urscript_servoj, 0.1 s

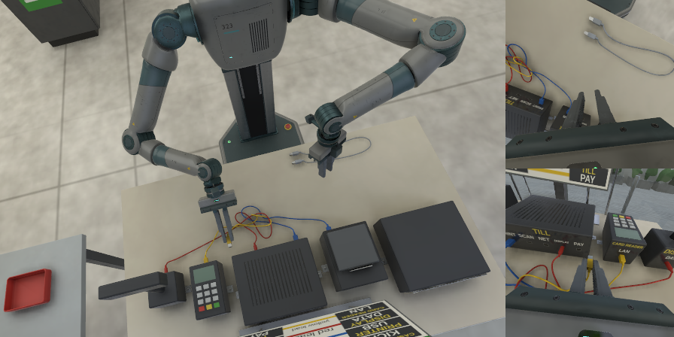R joints 30 39 -49 114 3 -68 58, 695 -239 920, 82 0 -57, 0 -100 0, 14. L joints 99 36 -112 119 77 -71 -63, 568 156 1008, 20 0 -98, -51 85 -11, 26. Torso joints 803. Base. Camera 952 -88 2010, -42 0 -91, 22 97 -10
servoj([0.5207, 0.6894, -0.8589, 1.9859, 0.0510, -1.1887, 1.0193]) # right
rq_move(227) # right
servoj([1.7366, 0.6339, -1.9506, 2.0737, 1.3388, -1.2331, -1.1053]) # left
rq_move(203) # left
set_torso([0.803])
set_base([0.000, 0.000, 0.0000])

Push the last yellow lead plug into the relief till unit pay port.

servoj([0.5358, 0.6190, -0.8771, 1.9214, 0.0150, -1.1855, 1.0133]) # right
rq_move(255) # right
